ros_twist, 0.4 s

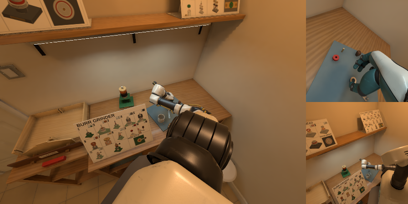R 280 -621 105, 7 -4 -100, -52 -85 0, 36, tips 15 22 124, 23 72 125, 6 72 125, -10 40 66, -22 39 60. Base. Head -55 49. Camera 36 -70 772, 38 -54 -75, -82 -58 0

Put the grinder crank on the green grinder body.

twist: {linear: {x: -0.060, y: 0.008, z: -0.034}, angular: {x: 0.09, y: 0.12, z: -0.64}}
gripper: {position: 0.036}
thumb: {thumb_x: 0.000, thumb_y: 0.000, thumb_z: 0.000}
index: {index_x: 0.000, index_y: 0.000, index_z: 0.000}
middle: {middle_x: 0.000, middle_y: 0.000, middle_z: 0.000}
ring: {ring_x: 0.000, ring_y: 0.000, ring_z: 0.000}
little: {little_x: 0.000, little_y: 0.000, little_z: 0.000}
cmd_vel: {linear: {x: 0.000, y: 0.000}, angular: {z: 0.000}}
head: {pan: 0.00, tilt: 0.00}
